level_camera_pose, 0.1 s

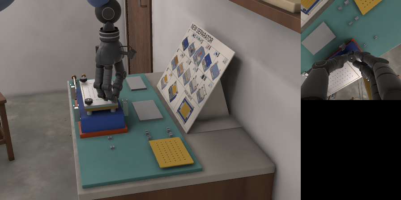R -130 514 1207, -1 100 0, -46 0 -89, 13, tips 0 -19 177, 15 17 178, -15 16 178. Base. Camera 650, -1 41 91, 100 2 0
R467629552499600500454500411013t500500500i500500500m500500500 B500500500

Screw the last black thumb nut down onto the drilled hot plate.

R468629551499600500420499440000t500509496i500494497m500493498
